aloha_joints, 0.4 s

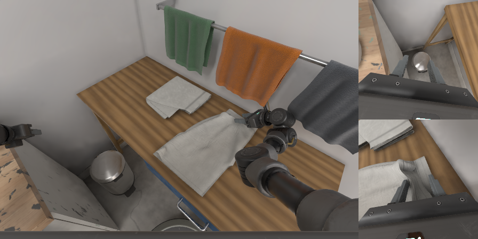R joints 40 -9 71 67 -57 -84 -39, 650 -318 856, 55 48 -69, 60 -80 -7, 53. L joints 5 49 23 100 -82 -49 95, 483 606 959, 54 21 -82, 36 -93 0, 50. Torso joints 830. Base. Head 0 52. Camera 125 1 1519, 61 0 -79, 0 -100 0
[0.090, 0.857, 0.402, 1.741, -1.425, -0.847, 1.664, 0.46, 0.702, -0.149, 1.234, 1.175, -0.991, -1.461, -0.688, 0.48, 0.830, 0.000, 0.000, 0.000, 0.001, 0.909]

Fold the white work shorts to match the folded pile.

[0.090, 0.857, 0.402, 1.741, -1.425, -0.847, 1.663, 0.46, 0.710, -0.139, 1.213, 1.170, -0.950, -1.466, -0.658, 0.48, 0.830, 0.000, 0.000, 0.000, 0.001, 0.909]
